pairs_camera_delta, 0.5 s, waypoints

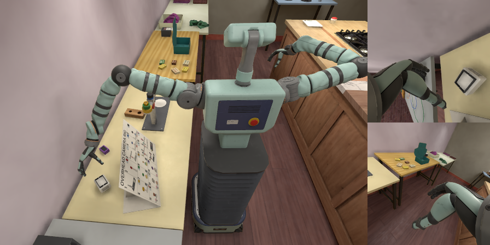R 550 -371 1217, -39 69 61, -13 -70 70, 71, tips 13 -3 105, 17 81 105, 3 81 105. L -444 222 959, 32 87 37, 75 -47 47, 78, tips 13 6 105, 18 -85 106, 3 -84 106. Base. Camera 1762, -1 -71 -70

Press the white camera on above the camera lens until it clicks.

R: position x=+0 y=+0 z=+0 grip=+1 thumb thumb_x=+0 thumb_y=+0 thumb_z=+0 index index_x=+0 index_y=+0 index_z=+0 middle middle_x=+0 middle_y=+1 middle_z=+0 | L: position x=+1 y=+65 z=+63 rotation rx=+0.1 ry=-0.1 rz=+0.3 grip=-1 thumb thumb_x=+0 thumb_y=+0 thumb_z=+0 index index_x=+0 index_y=+1 index_z=+0 middle middle_x=+0 middle_y=+0 middle_z=+0 | base forward=+0 left=+0 turn_left=+0.0
